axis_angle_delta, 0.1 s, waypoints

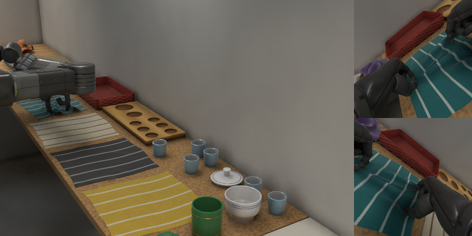R 498 92 15, 3 11 -99, 98 -20 1, 32, tips 15 15 125, 15 79 126, 6 44 74, -10 40 66, -21 39 59. L 541 262 13, -4 -10 -99, -93 37 0, 0, tips 16 -38 122, 17 -54 123, 6 -44 64, -10 -41 57, -22 -41 52. Base. Camera -380 -1375 602, 68 65 -35, 69 -72 0

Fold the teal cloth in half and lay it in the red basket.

right position: -0.1 0.0 -0.4; rotation: -0.49 0.19 0.85 0.5; gripper: 3.5; thumb: -0.2 -0.3 0.0; index: 0.0 -0.2 0.0; middle: 0.0 0.0 -0.1; ring: 0.0 0.0 0.0; little: 0.0 0.0 -0.1
left position: 0.0 0.0 -0.2; rotation: 0.44 0.90 -0.04 0.2; thumb: 0.1 -0.9 -0.3; index: 0.2 0.9 -0.2; middle: 0.0 -0.1 0.1; ring: -0.1 -0.2 0.0; little: 0.0 0.0 0.0
base: -0.1 0.0 0.0
